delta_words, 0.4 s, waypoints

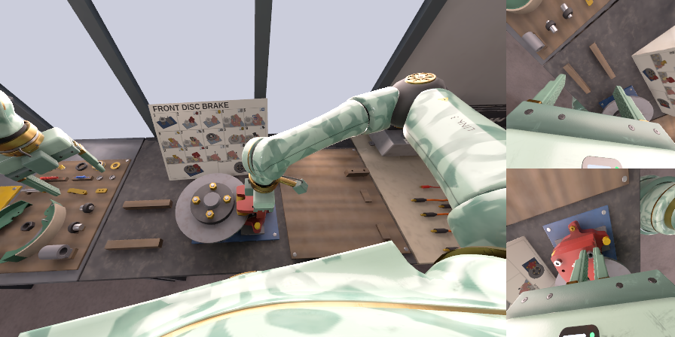R 25 460 206, 0 100 -1, -1 -1 -100, 12. L -439 356 227, 0 100 0, 72 0 69, 89. Base. Head -12 54. Camera 602, 0 81 59, 100 0 0

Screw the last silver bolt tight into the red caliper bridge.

R away 1 cw 13 close 11 L right 0
